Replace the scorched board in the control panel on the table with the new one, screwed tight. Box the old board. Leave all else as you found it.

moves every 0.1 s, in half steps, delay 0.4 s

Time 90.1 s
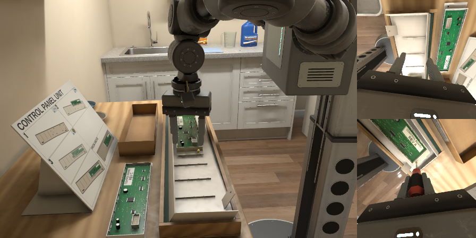C523 R509579540501600500403501525028e522477591 L503581406501600500402501521055e526492355

R499506502497380501500
R500506500497378501500
R500506500497388501500e500498496
R500506500500428500500
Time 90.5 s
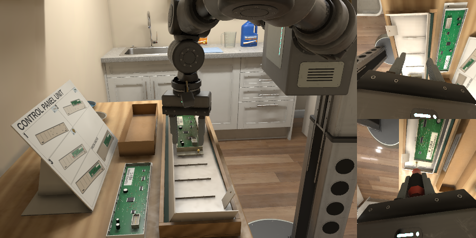C523 R509579540501600500420501440028e522477591 L503581406501600500402501521055e526492355

R500506500500474500500
hold
hold
R499500502
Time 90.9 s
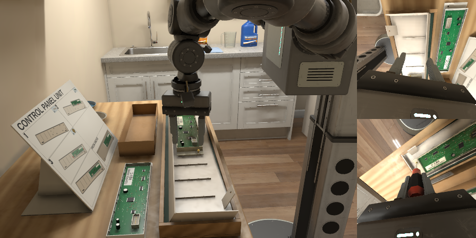C523 R509579540501600500481501402028e523475590 L503581406501600500402501521055e526492355

R499496502499506502500
R500494500500548500500
R501496498500594500500
R501498498500614500500e501502503
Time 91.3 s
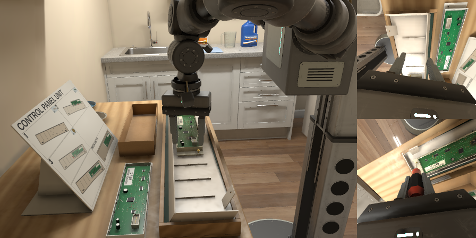C523 R509579540501600500483500401028e523475590 L503581406501600500402501521055e526492355

R500500500502616501500
R498500499503618499500
R498500499501618498500e499504502
R499500502500618500500
